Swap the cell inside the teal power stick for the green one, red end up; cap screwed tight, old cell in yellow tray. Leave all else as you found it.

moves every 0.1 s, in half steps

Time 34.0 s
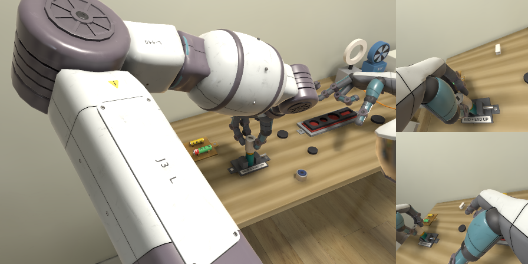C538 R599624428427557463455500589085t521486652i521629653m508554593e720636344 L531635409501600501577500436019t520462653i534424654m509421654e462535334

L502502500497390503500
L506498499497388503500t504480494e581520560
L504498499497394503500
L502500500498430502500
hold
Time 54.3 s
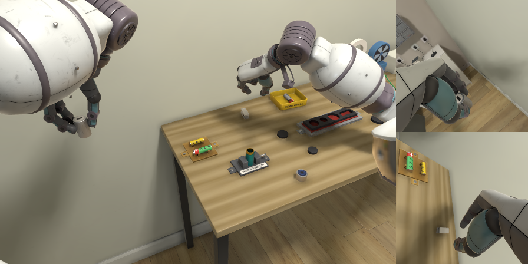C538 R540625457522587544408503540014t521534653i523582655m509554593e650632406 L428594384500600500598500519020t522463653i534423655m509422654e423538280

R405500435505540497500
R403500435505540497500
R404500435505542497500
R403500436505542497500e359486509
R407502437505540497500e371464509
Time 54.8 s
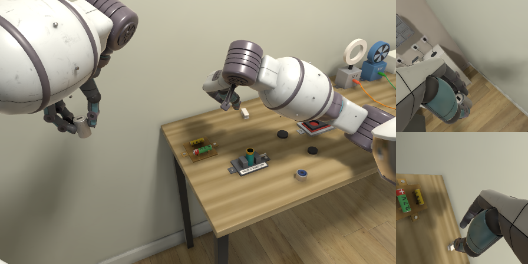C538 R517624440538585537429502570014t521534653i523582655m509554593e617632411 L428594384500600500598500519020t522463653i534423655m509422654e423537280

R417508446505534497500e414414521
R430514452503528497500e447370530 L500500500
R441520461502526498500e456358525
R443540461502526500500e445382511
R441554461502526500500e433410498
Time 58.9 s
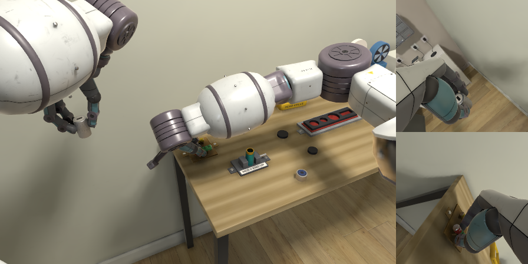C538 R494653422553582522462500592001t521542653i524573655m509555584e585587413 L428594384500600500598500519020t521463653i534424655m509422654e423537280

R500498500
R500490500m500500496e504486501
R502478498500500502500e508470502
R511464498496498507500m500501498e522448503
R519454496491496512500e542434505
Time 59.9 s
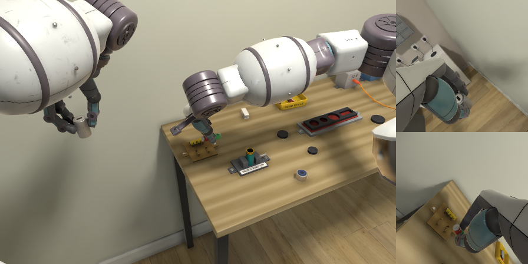C538 R503636419531594512455504589002t521542653i524573655m509556579e610572416 L428594384500600500598500519020t521463653i534424655m509422654e423537280

R548454488477492532500e623528506
R550466488477492532500e620544501
R549478490479492532500e622546495
R549490490479492532500e623540487
R549496490476490534500
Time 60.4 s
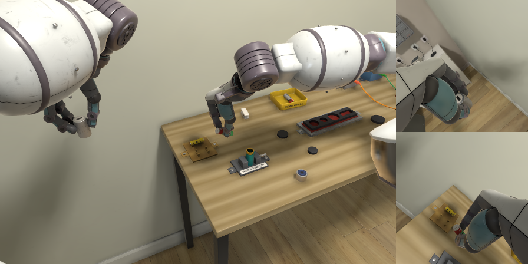C538 R514628415503600495447506585002t521542653i524573655m509556579e640580416 L428594384500600500598500519020t521463653i534424655m509422654e423538280

R547498490476490534500
R549502490476492534500
R547502490477492532500
R547504490477490532500
R545506489479490532500
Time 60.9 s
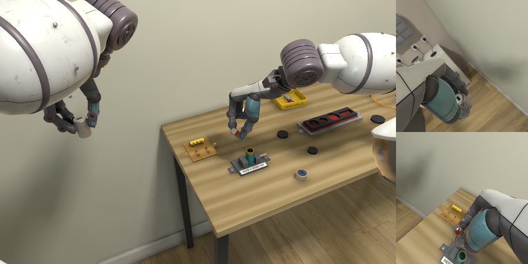C538 R524628411477594476439506579002t521542653i524573655m509556579e668591408 L428594384500600500598500519020t521463653i534424655m509422654e423538280

R543508491479492530500e596528451
R536512493482494527500
R527516498485496521500
R515522499489498514500
R506520501
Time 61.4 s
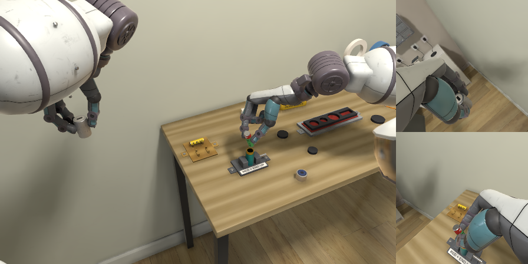C538 R532630409460584462434503575002t521542653i524573655m509556579e685597398 L428594384500600500598500519020t521463653i534424655m509422654e423537280

R502514500497500503500
hold
hold
hold
R500502500
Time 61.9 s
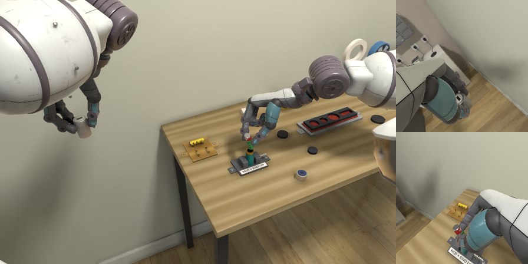C538 R532632409459583461434502575002t521542653i524573655m509556579e686598397 L428594384500600500598500519020t521463653i534424655m509422654e423537280

R500506500
R500510500
R500512500
R498510500500500502500
R497506497497500503500
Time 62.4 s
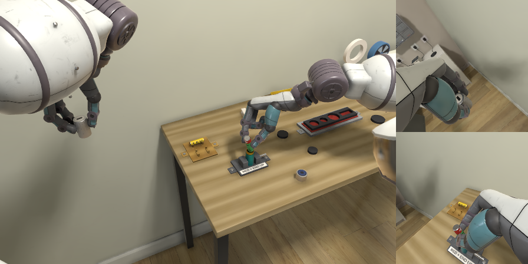C538 R531635408458582461434502575002t521542653i524573655m509556579e686599397 L428594384500600500598500519020t521463653i534424655m509422654e423537280

R498504498495500505500
R498504500492500509500
R502506502489500512500
R507508506486500517500
R510508508484500519500
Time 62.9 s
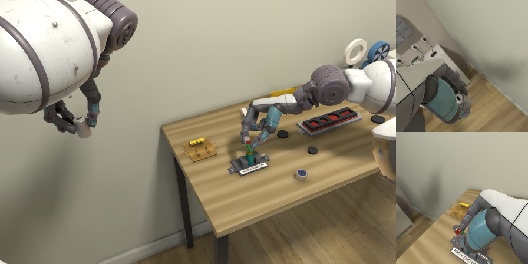C538 R532636409451574454434502575002t521542653i524573655m509556579e689601395 L428594384500600500598500519020t521463653i534424655m509422654e423537280

R510510508484500519500
R509510508484500517500
R509512508485500515500
R509512508486500516500
R507512506489500512500
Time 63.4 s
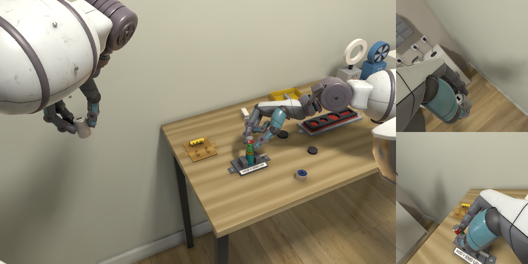C538 R533638410441560446433503575002t521542653i524573655m509556579e694605391 L428594384500600500598500519020t521463653i534424655m509422654e423537280

R503512505494500507500e507502495
R502512502
R500512500
R500512500
R500512500
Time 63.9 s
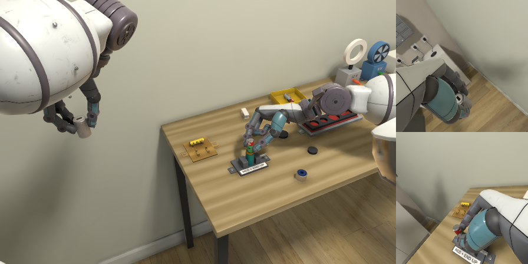C538 R534640410440558445433502574002t521542653i524573655m509556579e694606390 L428594384500600500598500519020t521463653i534424655m509422654e423538280

R500510500
R500510500
R500510500
hold
hold
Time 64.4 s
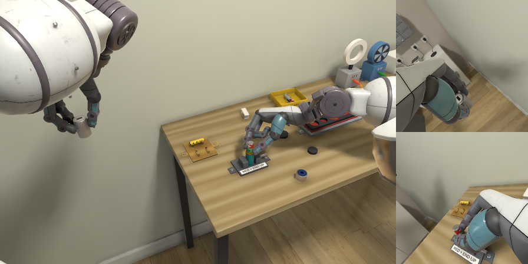C538 R534642410440558445433502574002t522542653i524573655m509556579e694607390 L428594384500600500598500519020t521463653i534424655m509422654e423538280

hold
Rt502515495i502485495
Rt501507498i501493498
Rt500499500i500501500
hold
Ri500501500
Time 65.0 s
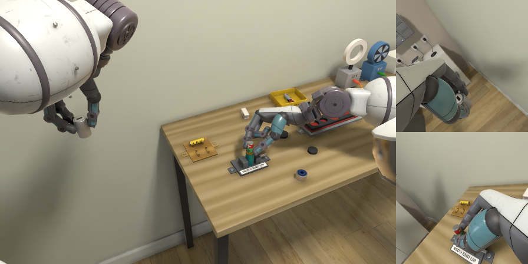C538 R534642410440558445433502574005t522540653i524575655m509556579e694607390 L428594384500600500598500519020t521463653i534424655m509422654e423538280

Rt500499500
Rt500498500i500502500
Rt500494500i499506500m500500502
Rt499490499i498510499
Rt500493500i499507500m500499508
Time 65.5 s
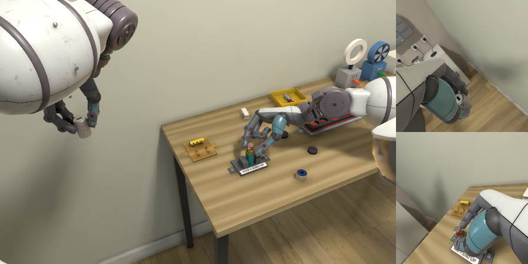C538 R534643410440558445433503574016t521533653i523583655m509555580e694607390 L428594384500600500598500519020t521463653i534424655m509422654e423538280

Rt500497500m500499506
Rm500500508
Rt500501500i500499500m500501505
hold
Rm500500503
hold
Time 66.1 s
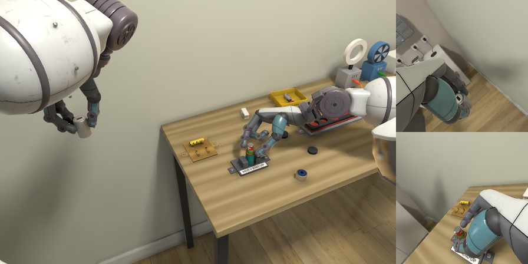C538 R534643410440558445433502574017t521532653i523584655m509555591e694607390 L428594384500600500598500519020t521463653i534424655m509422654e423538280

hold
R507492506m500500502 L523506507500504500500
R514482511 L548512512500508500500
R526472520500498500500 L576520518500512500500e514494532
R540468525500494500500 L592522521500512500500e518490539
R556466532500490500500 L601526524500514500500e523490548
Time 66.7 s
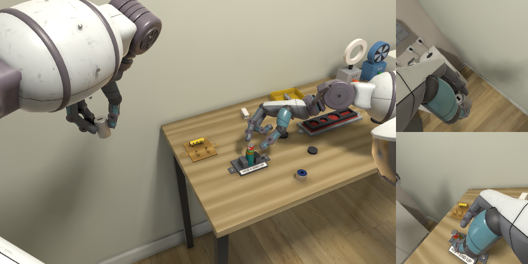C538 R538638414442558444432503573017t521532653i523584655m509555593e697605388 L441598387500600500599500512020t521463653i534424655m509422654e425537285

R570466535500486500500 L605528526500514500500e526492552
R582468536500482500500 L607530527500516498500e529492555
R592470538498478500500 L607530525500516498500e531494558
R596468539498476500500 L607526525500516498500t503485496m499507497e534494560
R598468539500476500500 L605528524500516500500t503486497m499506498e537500565
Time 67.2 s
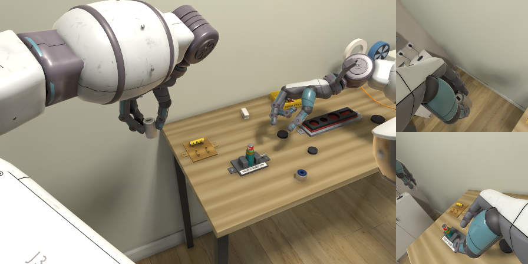C538 R560630422451558435422503562017t521532653i523584655m509555593e704602382 L468605394499600500600501499020t521463653i534423655m509422654e433535300

R598470539500476500500 L605530526498516500500e541498566
R598472539498476500500 L607530527498516498500t502485496e546496565
R592472538498476500500 L607528527500516498500i499509497
R587474535500478500500 L607528525500514498500t502484495m500507497
R573476530500480498500 L605528524500514498500t502483495i498510497e555504567
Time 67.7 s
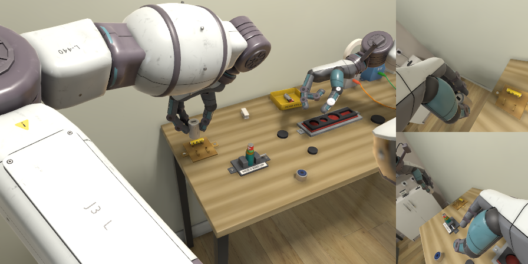C538 R584622431463558427411502546017t521532653i523584655m509555593e706600380 L495612401500600500599500485019t522463653i534424655m508422654e444535317

R559484523498484498500 L605528526500516498500t502482495m500508497e558502563
R534492513 L605530524500516500500e560506564
L605530524500516500500t502481494i498511496e562510564
L599528523500514498500e561510558
R498500500 L585528522500512498500m500509496
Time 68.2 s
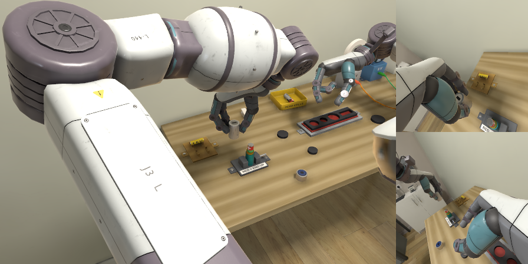C538 R592620434469558425408503540017t521532653i523584655m509555593e705600381 L521619407500600500596500472019t522462653i534424654m508422654e460536333

L564532516500510498500
L543534511
L522534505502504500500
L506536501
L500536500
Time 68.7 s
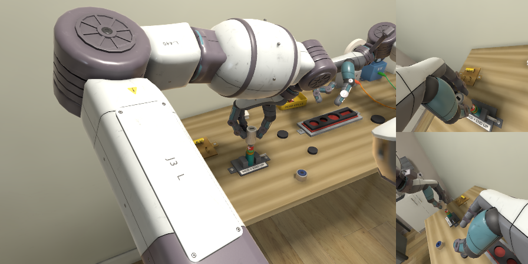C538 R592620434469558424408503540017t521532653i523584655m509555593e705600381 L531628410499600500594501467019t522463653i534424654m508422654e467541340

L498534500500500498500e499512506
L500528500
L500522500
hold
hold
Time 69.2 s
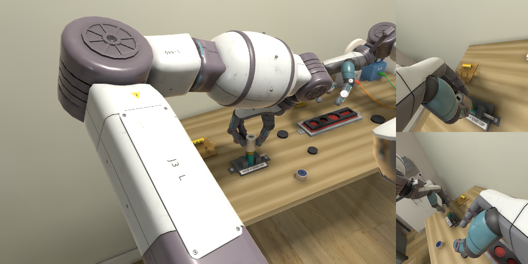C538 R592620434469558424408503540017t521532653i523584655m509555593e705600381 L531634410500600500594500467019t522463653i534424654m508422654e467544342

hold
hold
L500504498
L500510500
L500512500
L500508500
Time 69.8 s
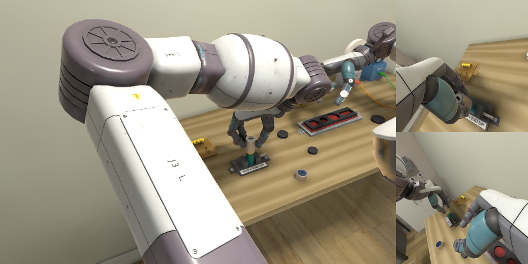C538 R592620434469558424408503540017t521532653i523584655m509555593e705600381 L531636410500600500594500467019t522463653i534424654m508422654e467544342

L500506500
L500510500500502500500
L500508500500512500500
L500506500500528500500
L500502498500560500500t501481494m500508497e447514470
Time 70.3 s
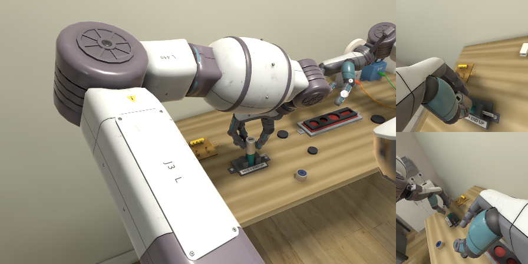C538 R592620434469558424408503540017t521532653i523584655m509555593e705600381 L531636410500600500590500455019t522463653i534424654m508422654e465545341

L498504498500588500500e412536453
L498504498500606500500
L498502498500610498500e399532425
L498502498500610498500e408524421
L497502497500606498500
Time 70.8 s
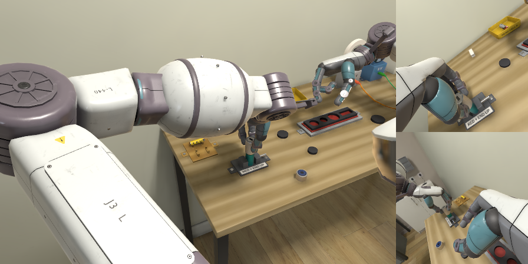C538 R592620434469558425408503540017t521532653i523584655m509555593e705600381 L531637409499600500521500402019t521462653i534424654m509422654e444551327

L497502497500596498500e430530434
R500502500500498500500 L496502499498586498500
R500500500 L498502500498580498500
L498502500501574496500e471530473
L498502500501568496500
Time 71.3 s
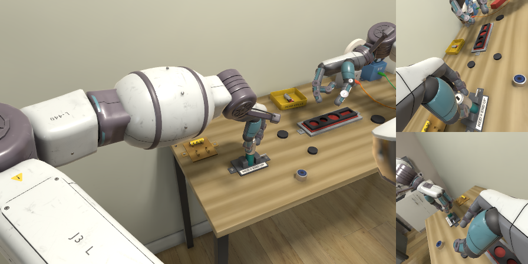C538 R592620434470558424408503539017t521532653i523584655m509555593e705600381 L531637409499600500452500412019t521462653i534424654m509422654e432558316

L498502502500564498500
L498498502498548498500
L498494502498524498500e498512502
L500492502
L500492500
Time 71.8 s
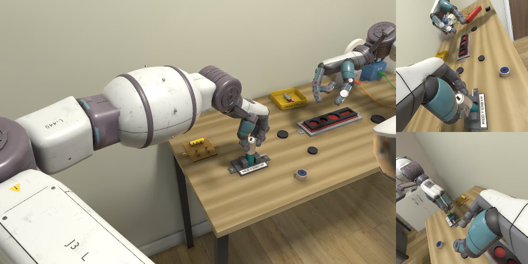C538 R592620434470558424408503539017t521532653i523584655m509555593e705600381 L531637409500600500430500428019t521462653i534424654m509422654e430563315

hold
hold
Lt501483496i498510497m500508497
L498494502t501492499i499505499m500504499
L499494504t500500499i500499500m500499500
L501494504t500500499
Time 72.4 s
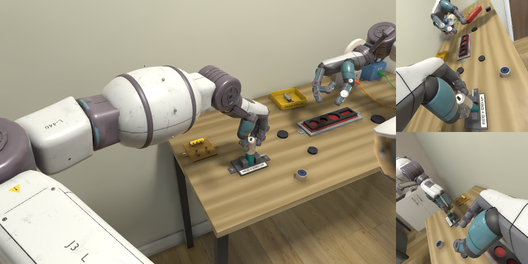C538 R592620434470558424408503539017t521532653i523584655m509555593e705600381 L531636409500600500430500428022t522464653i535422655m509421655e430563315

L505494507t500500499
L506494509t499500500i500499500m500499500
L508496512t499500500i500498500m500498500
L505496513t499502499i500493500m500494500
L504496517t499504499i500490500m500491500
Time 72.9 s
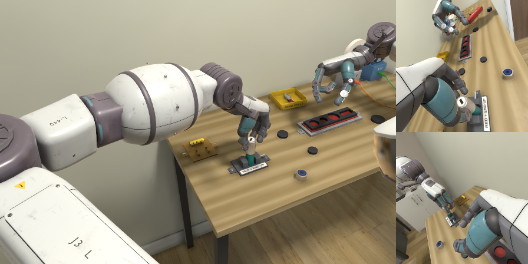C538 R592620434470558424408503539017t521532653i523584655m509555593e705600381 L532635412500600500431500428035t522473654i534418654m509417654e431563317

L504496521t499505499i499490500m500491500
L505496524
L507496524
L510498522t500496499
L512500521t501493499
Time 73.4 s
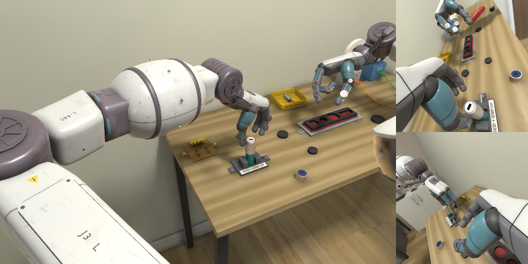C538 R592620434470558424408503539017t521532653i523584655m509555593e705600381 L533635417500600500430500428052t519482653i533410655m509409654e433564320

L515500517t503491499
L517500514t504491499
L519500508t505491500
L522500503t506493500
L523500499t507495500e512490511
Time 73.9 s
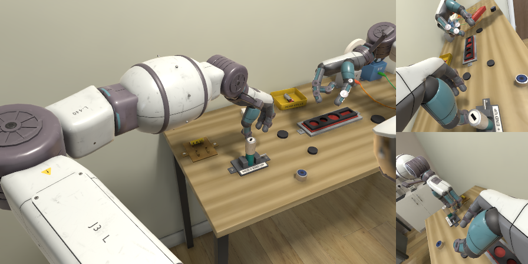C538 R592620434470558424408503539017t521532653i523584655m509555593e705600381 L536635421500600500430500428042t518471652i533409655m509409654e436565324

L524502493e512484509
L521504488t507501501e509488506
L518504483t506505501
L512504480t504507502
L507504479t502508502
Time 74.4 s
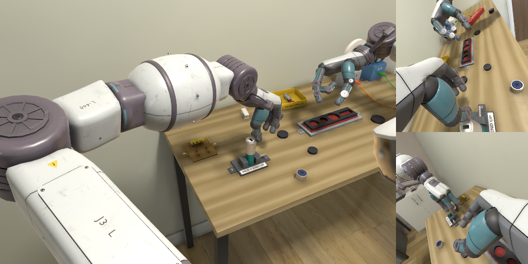C538 R592620434470558424408503539017t521532653i523584655m509555593e705600381 L541635418500600500430500428039t526469652i533409655m509409654e438562326

L500504480t500509502
L496506479t498510501
L492506480t496510501
L488506481t495510500
L483506484t493509500
